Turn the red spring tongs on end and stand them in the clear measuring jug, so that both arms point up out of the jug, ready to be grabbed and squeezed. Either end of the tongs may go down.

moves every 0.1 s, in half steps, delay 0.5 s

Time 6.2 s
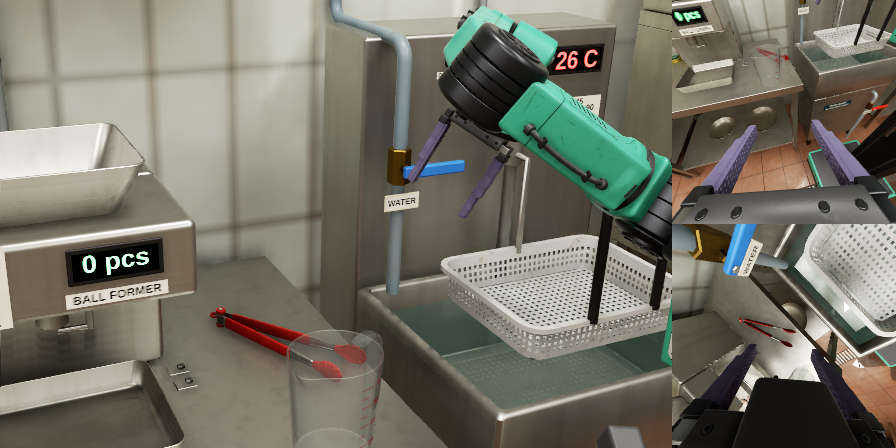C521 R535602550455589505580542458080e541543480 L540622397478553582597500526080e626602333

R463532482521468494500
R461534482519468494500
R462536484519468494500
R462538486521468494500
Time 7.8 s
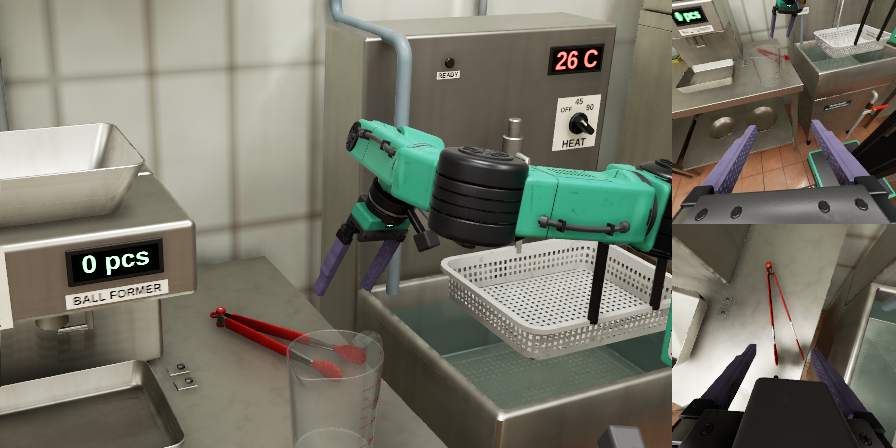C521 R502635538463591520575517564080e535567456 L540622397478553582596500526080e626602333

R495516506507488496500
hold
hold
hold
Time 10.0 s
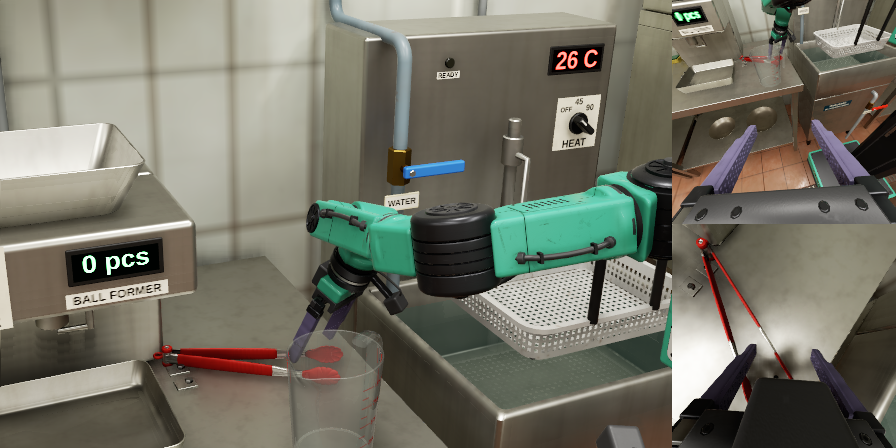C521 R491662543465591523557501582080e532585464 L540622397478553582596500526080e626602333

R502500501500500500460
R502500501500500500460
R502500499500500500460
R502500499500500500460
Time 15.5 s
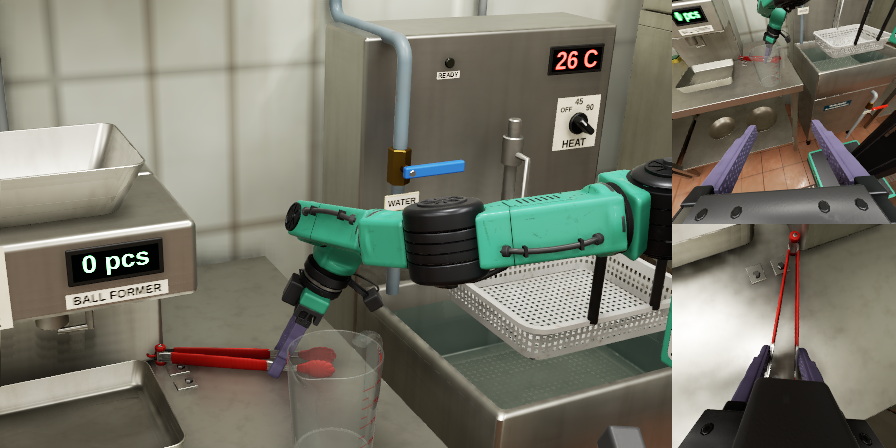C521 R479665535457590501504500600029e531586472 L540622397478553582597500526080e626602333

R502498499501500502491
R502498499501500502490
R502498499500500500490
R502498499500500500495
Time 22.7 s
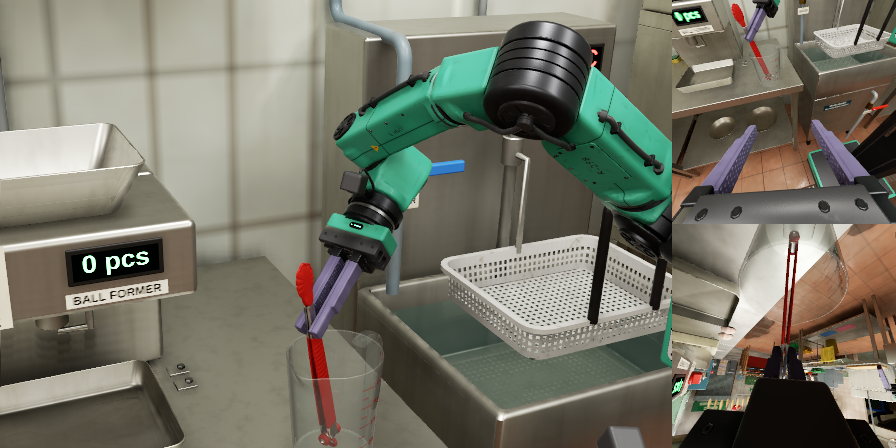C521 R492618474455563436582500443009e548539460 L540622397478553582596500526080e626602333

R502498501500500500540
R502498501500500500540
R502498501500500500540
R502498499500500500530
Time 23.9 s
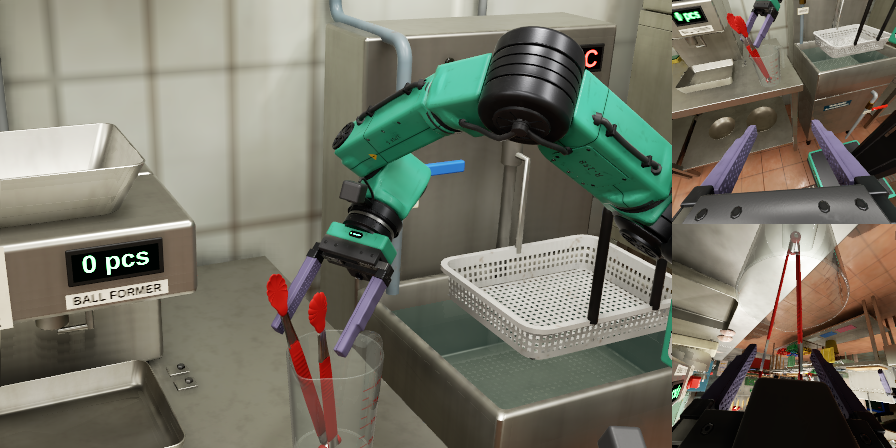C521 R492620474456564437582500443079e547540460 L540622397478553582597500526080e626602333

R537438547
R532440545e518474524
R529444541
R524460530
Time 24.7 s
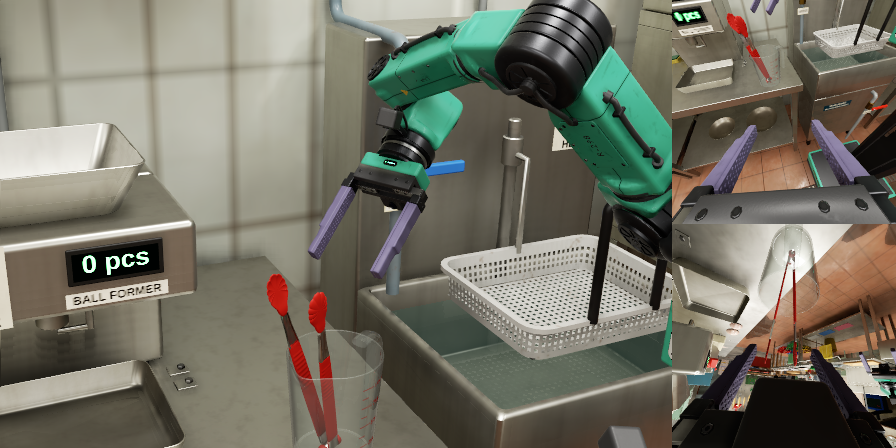C521 R503600489455564437582500442079e552532465 L540622397478553582597500526080e626602333

R502498501
hold
hold
hold
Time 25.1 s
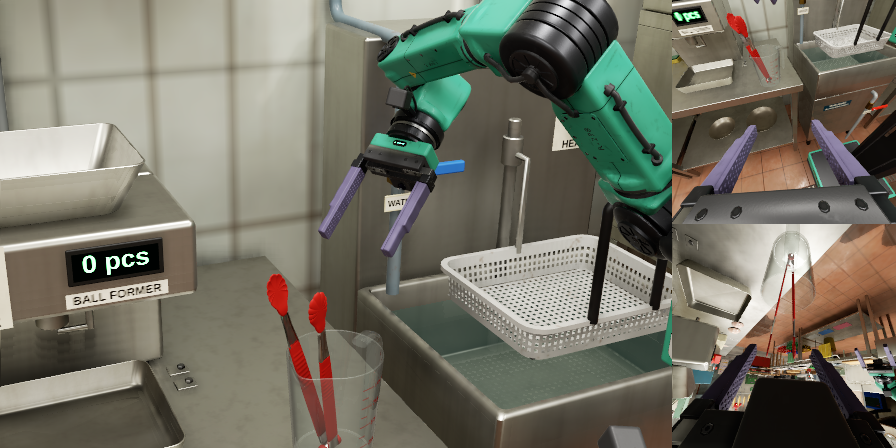C521 R505597492456564437582500443079e554530468 L540622397478553582597500526080e626602333

hold
hold
hold
hold
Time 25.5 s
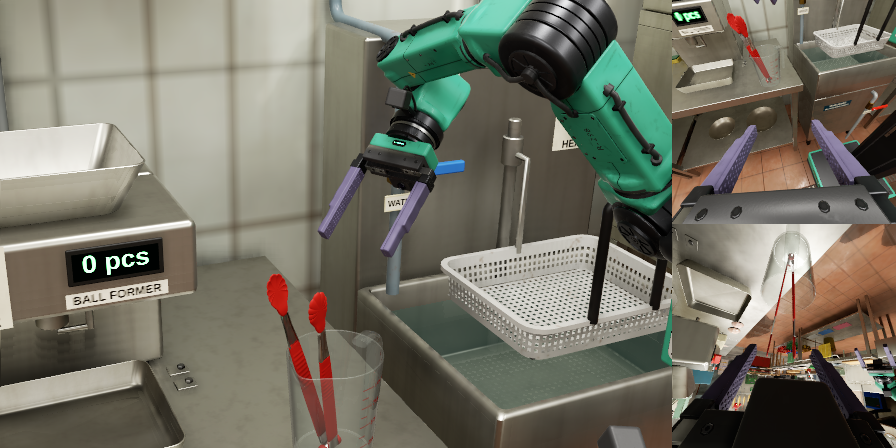C521 R505596492456564437582500443079e554530468 L540622397478553582597500526080e626602333

hold
hold
hold
hold
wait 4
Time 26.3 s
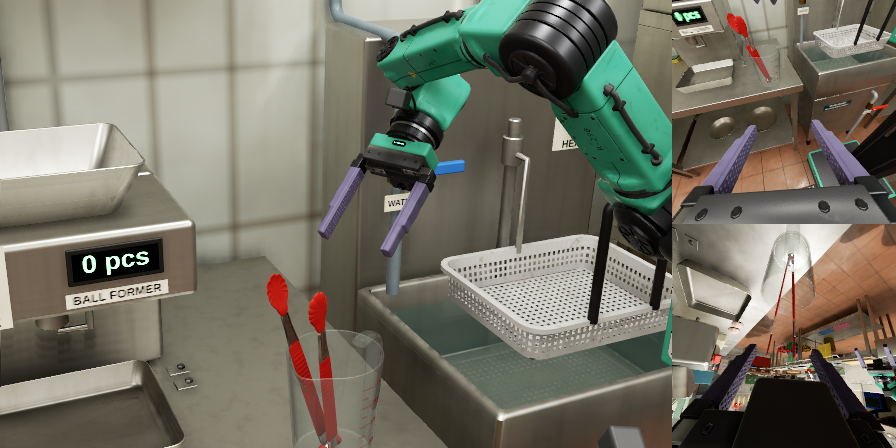C521 R505597492456564437582500443079e554530468 L540622397478553582597500526080e626602333

hold
hold
hold
hold
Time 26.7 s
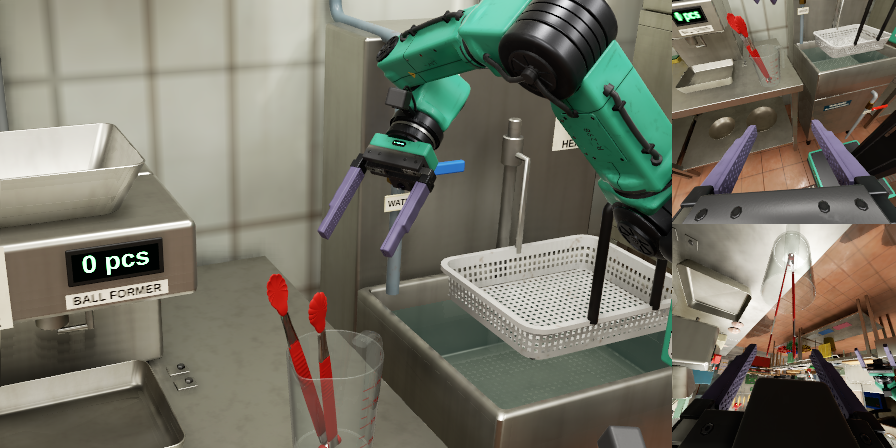C521 R505597492456564437582500443079e554530468 L540622397478553582597500526080e626602333

done
